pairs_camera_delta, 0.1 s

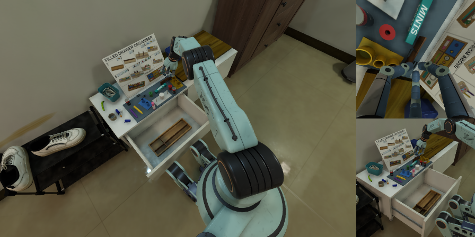R -78 -318 991, -30 36 88, -65 -75 9, 12, tips 0 -14 147, 12 7 147, -12 7 147. Base. Camera 1051, 0 -47 -89

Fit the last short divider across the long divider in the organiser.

position x=+1 y=+9 z=+12 grip=+9 thumb thumb_x=+0 thumb_y=-5 thumb_z=+0 index index_x=+4 index_y=+2 index_z=+0 middle middle_x=-4 middle_y=+2 middle_z=+0 | base forward=+0 left=+0 turn_left=+0.0
